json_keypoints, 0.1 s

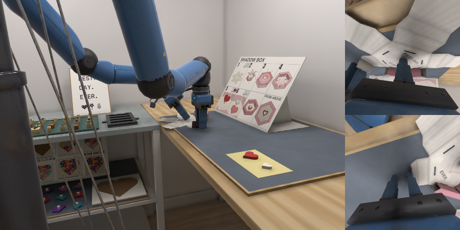R 515 -212 29, 0 0 -100, 75 66 0, 28. L 617 -98 28, 21 -54 -82, 93 36 0, 0. Base. Camera -394 -588 307, 85 47 -23, 48 -88 -4
{"right": {"points": [514.8, -211.9, 149.1, 497.1, -227.7, 29.0, 533.3, -196.1, 29.1]}, "left": {"points": [591.7, -33.0, 125.5, 626.2, -94.1, 27.7, 607.6, -101.2, 27.6]}, "base": [0.0, 0.0, 0.000]}

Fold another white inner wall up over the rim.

{"right": {"points": [517.2, -212.1, 150.8, 499.3, -228.0, 30.7, 535.8, -196.2, 30.8]}, "left": {"points": [592.1, -33.7, 118.8, 626.3, -94.3, 20.6, 607.6, -101.5, 20.5]}, "base": [-0.1, 0.1, 0.000]}
